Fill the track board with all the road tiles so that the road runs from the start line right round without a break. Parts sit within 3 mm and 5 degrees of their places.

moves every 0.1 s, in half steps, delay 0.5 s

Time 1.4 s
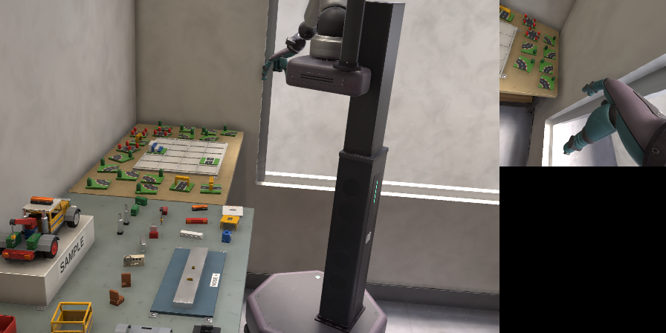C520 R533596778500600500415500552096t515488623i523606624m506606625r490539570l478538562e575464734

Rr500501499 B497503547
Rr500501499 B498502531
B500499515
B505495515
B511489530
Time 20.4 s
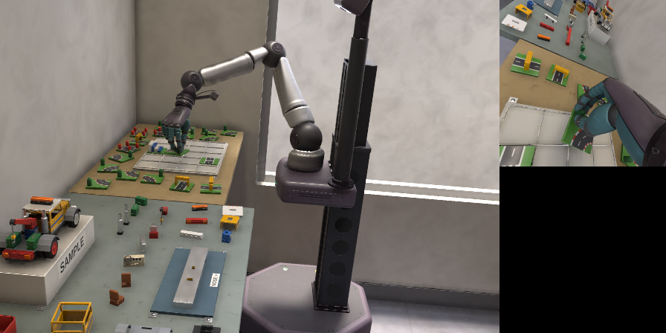C520 R451637660505600492467494406007t515535624i524556626m506558625r490541559l478540554e527569741

R508500509t501505499
Rt501504499
R501500502500500500500r500500501
Rm500498499
Rl501500501
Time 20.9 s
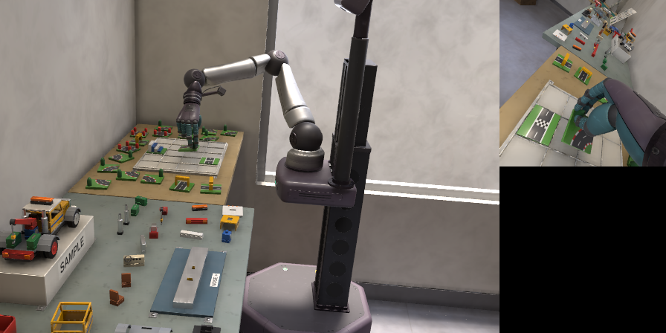C520 R460637672507599490492491401007t515535624i524556626m506558625r490541559l478540554e530577750

hold
hold
R500500497
hold
hold
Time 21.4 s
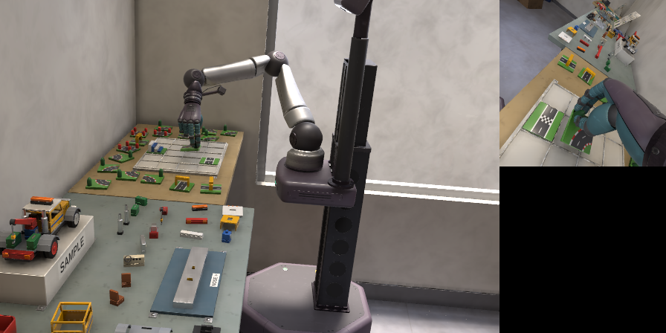C520 R461637673508599491494491401007t516535624i524556626m506558625r490541560l479540554e529577750

hold
R503516497496502498500
R503532497491504495500
R504544499
R504542499
R504532499
R502520499
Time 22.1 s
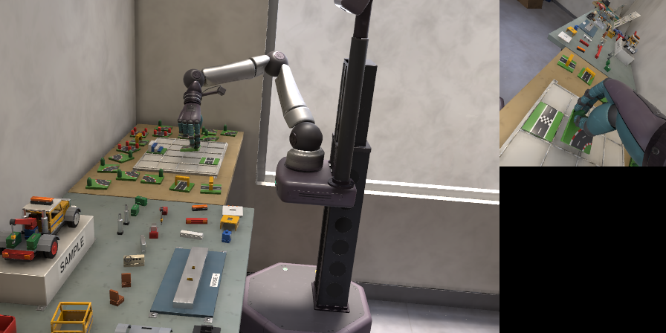C520 R460638673508599491494491401007t516535624i524556626m506558625r490541560l479540555e529577750

R497510505
R494508508501500502500
R498512504508500509500
R506518495514500514500t500503499i500499499
R509514492514500514500t500501500i500499500m500499500
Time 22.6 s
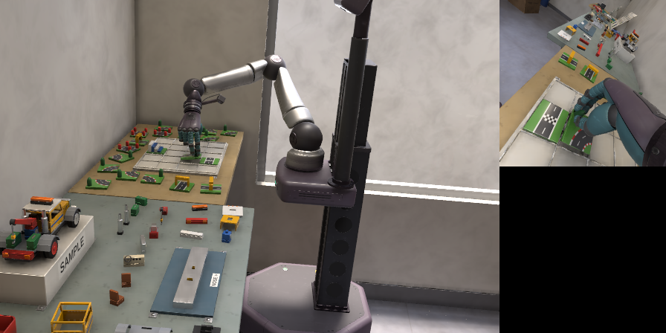C520 R461646672510599486492487401007t516535624i524556626m506558625r490541560l479540555e527582753

Rt500498500i499500500m500501500
Rt500496500i500503500m500503500
Rt500494500i500505500m500505500
Rt499495500i500509500m500505500r500500502l500500502
Rt499498500i500505500r500498503l500499503
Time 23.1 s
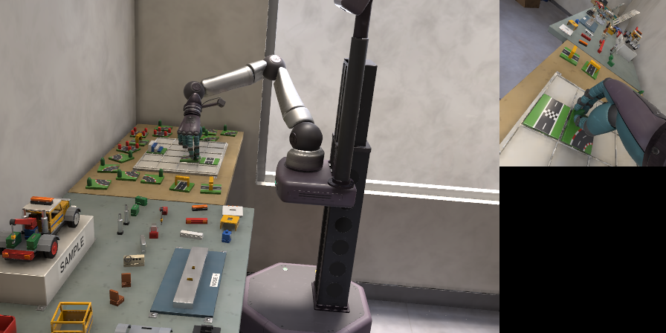C520 R461649673505599492493492401007t516536624i524557626m506558625r490541560l479540555e528579751

Rr500498503
R502496499r500499503l500499502
R502482499l500500502
R502468499
R499466498r500500501
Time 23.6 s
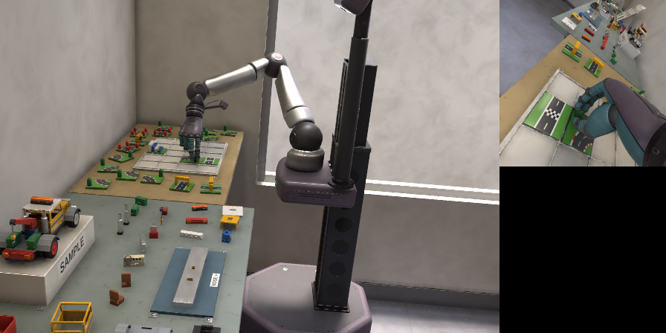C520 R461650672503600494493494400019t516529624i524564626m506564625r490541562l479540556e528578751

R492474494500502500500
R471484478502508499500
R447492458503514500500
R422498441504520502500
R407500429504522502500
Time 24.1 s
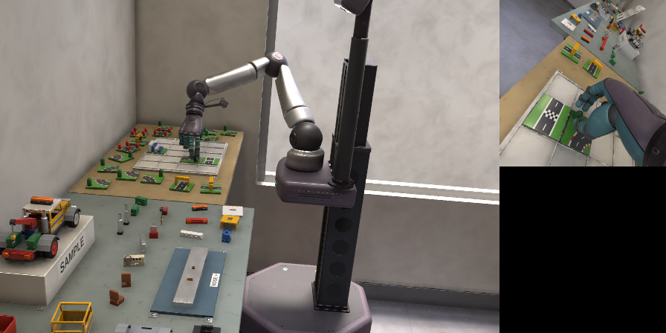C520 R461646672503600494493494400020t515530624i524565626m506564625r490540565l478539559e529577750

R399498426503524503500
R399498423503524503500
R396498423503526503500
R396498423504526502500
R396498423504526502500
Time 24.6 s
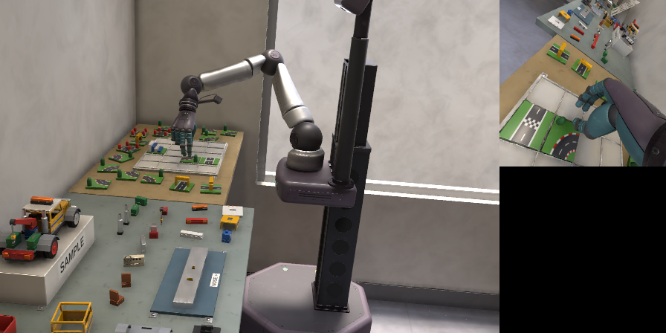C520 R450644665503600495484496401020t515530624i524565626m506564625r490540566l478539559e519575742

R396498423503526503500
R397500424503526503500e431528412
R403500427503524503500
R423504442503520503500
R445506460503514503500
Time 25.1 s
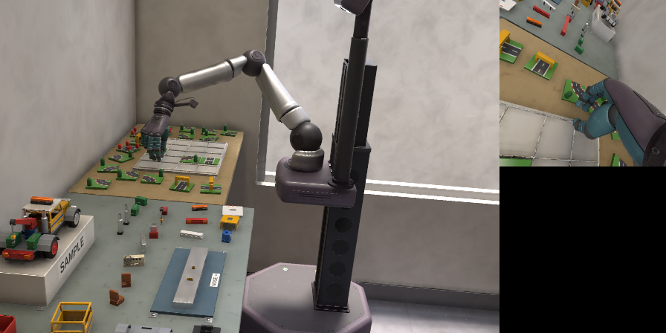C520 R427644649502600497466498406020t515530624i524565626m506564625r490540566l478539559e502575725

R471506480
hold
hold
hold
hold
